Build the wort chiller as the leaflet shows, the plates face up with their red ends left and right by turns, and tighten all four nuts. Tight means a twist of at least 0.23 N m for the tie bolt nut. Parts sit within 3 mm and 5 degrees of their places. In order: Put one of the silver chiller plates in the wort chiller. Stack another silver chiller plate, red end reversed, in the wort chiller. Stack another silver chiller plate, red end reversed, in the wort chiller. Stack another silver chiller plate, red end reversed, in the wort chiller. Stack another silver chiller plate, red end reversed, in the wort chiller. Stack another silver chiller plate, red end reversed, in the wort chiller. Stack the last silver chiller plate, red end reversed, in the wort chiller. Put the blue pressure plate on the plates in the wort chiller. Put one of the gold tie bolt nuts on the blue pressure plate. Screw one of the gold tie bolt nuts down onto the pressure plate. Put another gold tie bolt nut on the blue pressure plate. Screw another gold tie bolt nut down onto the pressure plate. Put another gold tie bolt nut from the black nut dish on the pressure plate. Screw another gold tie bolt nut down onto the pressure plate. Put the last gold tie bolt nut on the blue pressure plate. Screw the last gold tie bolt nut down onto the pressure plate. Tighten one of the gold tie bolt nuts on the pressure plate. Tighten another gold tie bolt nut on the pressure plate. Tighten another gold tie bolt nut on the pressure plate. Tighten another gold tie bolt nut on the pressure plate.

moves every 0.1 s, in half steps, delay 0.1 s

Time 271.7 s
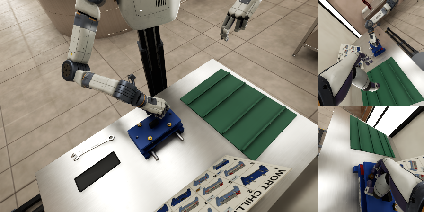C555 R480667352499600500598501519014t517527606i518567608m507544572r490541563l478540556e389627390 L560601400500600500578500563070t515495625i524411625m506411625r490460566l478460559e616564485

R503500503501382498500i499500500
R503500503503390499500l500500502
R501498503502428501500
hold
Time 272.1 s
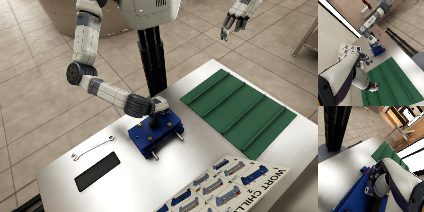C555 R481667352500600499558500582014t517527606i517567608m507544574r490540566l478539559e403622378 L560601400500600500578500563070t515495625i524411625m506411625r490460566l478460559e616564485

R499498502502494501500
hold
R500500500
Rt500505500i500495500
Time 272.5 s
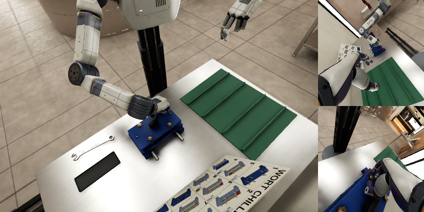C555 R481666352500600500552500585014t517527606i517567608m507544574r490540566l478540559e406621376 L560601400500600500578500563070t515495625i524411625m506411625r490460566l478460559e616564485

R500502500499502502500
R500502500500504500500i500495500
R500500500500508500500i500496500
R498500499500532500500t500501500i501500500
